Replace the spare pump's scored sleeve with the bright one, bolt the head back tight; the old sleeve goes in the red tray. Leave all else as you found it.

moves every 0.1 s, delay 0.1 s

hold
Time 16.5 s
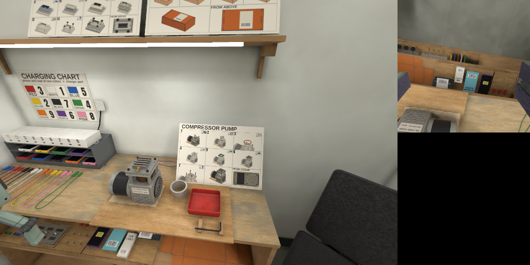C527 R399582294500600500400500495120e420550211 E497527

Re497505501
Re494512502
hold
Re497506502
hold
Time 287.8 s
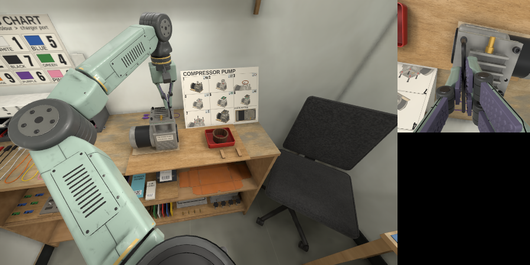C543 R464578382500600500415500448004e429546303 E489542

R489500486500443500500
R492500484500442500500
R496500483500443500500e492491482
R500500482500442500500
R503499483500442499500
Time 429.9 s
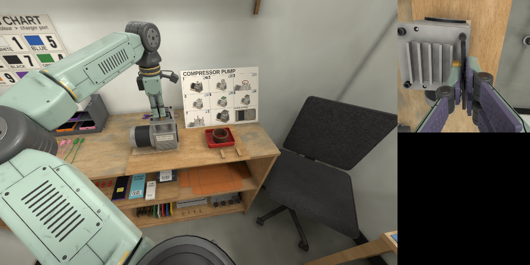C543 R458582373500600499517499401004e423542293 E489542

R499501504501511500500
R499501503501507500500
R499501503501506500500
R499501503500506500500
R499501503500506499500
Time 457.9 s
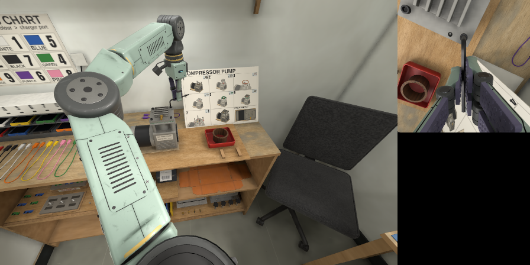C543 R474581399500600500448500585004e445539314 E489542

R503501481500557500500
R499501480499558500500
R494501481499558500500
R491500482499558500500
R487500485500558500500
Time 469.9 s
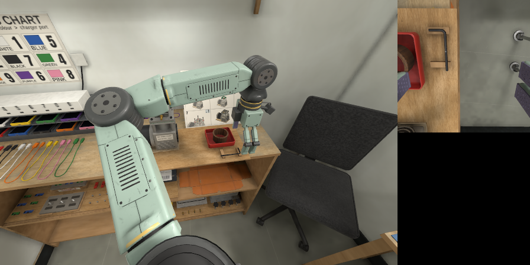C543 R534598352500600500516500401120e450550323 E489542

hold
hold
hold
hold
hold
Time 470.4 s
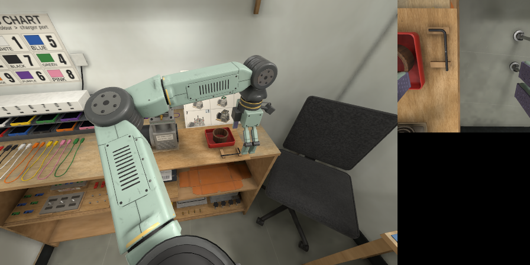C543 R534598352500600500516500401120e450550323 E489542

done
